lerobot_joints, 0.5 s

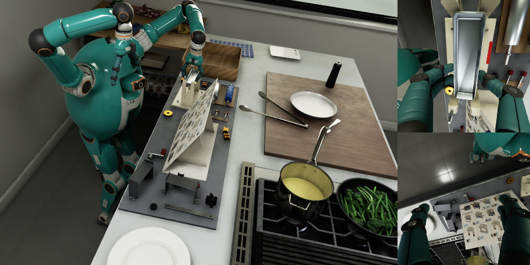R joints 4 143 42 93 -31 108 127, 277 -265 405, 0 0 -100, 0 100 0, 126, tips 0 -75 146, 12 74 147, -12 74 147. L joints 125 84 -102 124 -61 84 70, 331 247 164, -8 1 -100, 98 21 -8, 39, tips 0 32 145, 12 -24 146, -12 -23 146. Torso joints 485. Base. Camera 971 -1235 1078, -27 73 -62, 90 42 10
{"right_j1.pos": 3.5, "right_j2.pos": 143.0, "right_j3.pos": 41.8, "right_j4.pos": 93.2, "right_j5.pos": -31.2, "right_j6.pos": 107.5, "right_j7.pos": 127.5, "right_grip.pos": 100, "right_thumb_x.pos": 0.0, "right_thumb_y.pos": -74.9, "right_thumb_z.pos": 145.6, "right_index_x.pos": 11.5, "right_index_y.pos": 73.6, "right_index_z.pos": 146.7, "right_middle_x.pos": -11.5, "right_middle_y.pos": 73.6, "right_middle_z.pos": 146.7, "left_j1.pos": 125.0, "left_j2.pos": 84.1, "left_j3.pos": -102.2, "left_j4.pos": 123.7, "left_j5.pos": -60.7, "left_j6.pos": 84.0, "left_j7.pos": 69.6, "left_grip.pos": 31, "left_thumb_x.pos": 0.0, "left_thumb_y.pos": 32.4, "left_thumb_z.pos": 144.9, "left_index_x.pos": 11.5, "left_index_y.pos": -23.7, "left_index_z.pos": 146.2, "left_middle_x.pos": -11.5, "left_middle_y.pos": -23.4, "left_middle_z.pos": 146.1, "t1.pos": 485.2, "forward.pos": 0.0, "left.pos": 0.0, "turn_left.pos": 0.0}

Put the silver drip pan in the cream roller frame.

{"right_j1.pos": 4.1, "right_j2.pos": 142.8, "right_j3.pos": 41.9, "right_j4.pos": 93.2, "right_j5.pos": -31.2, "right_j6.pos": 107.8, "right_j7.pos": 127.7, "right_grip.pos": 100, "right_thumb_x.pos": 0.0, "right_thumb_y.pos": -74.9, "right_thumb_z.pos": 145.6, "right_index_x.pos": 11.5, "right_index_y.pos": 73.6, "right_index_z.pos": 146.8, "right_middle_x.pos": -11.5, "right_middle_y.pos": 73.6, "right_middle_z.pos": 146.8, "left_j1.pos": 119.4, "left_j2.pos": 83.4, "left_j3.pos": -107.9, "left_j4.pos": 131.9, "left_j5.pos": -75.0, "left_j6.pos": 71.8, "left_j7.pos": 76.9, "left_grip.pos": 19, "left_thumb_x.pos": 0.0, "left_thumb_y.pos": 16.8, "left_thumb_z.pos": 141.2, "left_index_x.pos": 11.5, "left_index_y.pos": -13.4, "left_index_z.pos": 142.8, "left_middle_x.pos": -11.5, "left_middle_y.pos": -13.2, "left_middle_z.pos": 142.8, "t1.pos": 483.9, "forward.pos": 0.0, "left.pos": 0.0, "turn_left.pos": 0.0}
